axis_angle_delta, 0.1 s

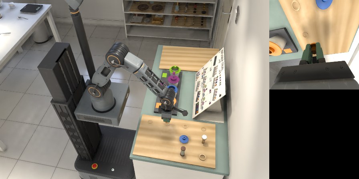R 476 -69 128, 0 -1 -100, 1 -100 1, 15. Base. Camera 566 -885 1268, -21 65 -73, 97 23 -8

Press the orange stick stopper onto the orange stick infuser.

position: 0.0 4.9 0.8; rotation: 0.00 0.00 1.00 1.5; gripper: 0.8
base: 0.0 0.0 0.0
